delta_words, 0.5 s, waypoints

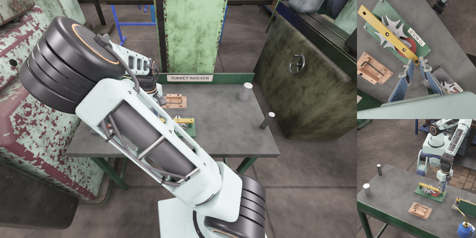R -116 589 478, 0 100 1, -50 1 -87, 20. Base. Camera 677, 0 78 62, 100 0 0

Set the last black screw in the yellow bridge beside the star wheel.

R right 10 up 22 away 19 tipaway 0 B500500500
